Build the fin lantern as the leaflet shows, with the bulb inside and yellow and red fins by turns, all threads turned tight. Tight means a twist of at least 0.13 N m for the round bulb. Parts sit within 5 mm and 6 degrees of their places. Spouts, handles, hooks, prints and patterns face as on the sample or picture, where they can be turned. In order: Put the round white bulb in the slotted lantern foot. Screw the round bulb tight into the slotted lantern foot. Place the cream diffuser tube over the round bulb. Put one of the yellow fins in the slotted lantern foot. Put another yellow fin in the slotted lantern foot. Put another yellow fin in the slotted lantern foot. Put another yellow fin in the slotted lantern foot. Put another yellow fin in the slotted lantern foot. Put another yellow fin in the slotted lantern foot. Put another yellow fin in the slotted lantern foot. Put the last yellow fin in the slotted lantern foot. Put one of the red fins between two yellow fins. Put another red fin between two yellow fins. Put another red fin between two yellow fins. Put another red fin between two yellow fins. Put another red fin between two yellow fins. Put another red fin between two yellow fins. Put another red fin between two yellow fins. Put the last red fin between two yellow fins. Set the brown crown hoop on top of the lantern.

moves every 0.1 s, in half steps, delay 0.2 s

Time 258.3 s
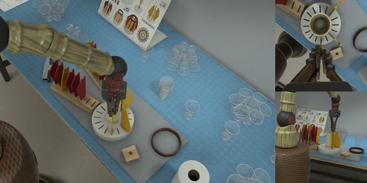C555 R503759399500600500600500499003e425629366

R502500498
R501504496
R501508496
R499510496
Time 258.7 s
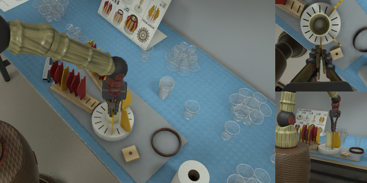C555 R504760399500600501600500499003e426629367

R498508498
R498508498500500498500
R498508498
R500508498
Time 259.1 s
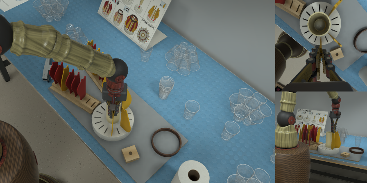C555 R504762399500600500600500499003e427630367

R500508498
R500508498
R499508496
R499506496
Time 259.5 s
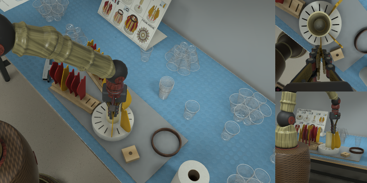C555 R504765399500600500600500499003e428631368

hold
R498504498
hold
hold
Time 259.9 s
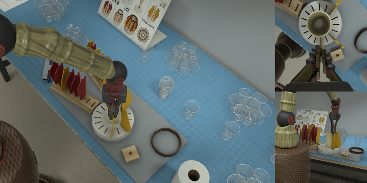C555 R504765399500600500600500499003e428631368

R500498498
hold
hold
hold
hold
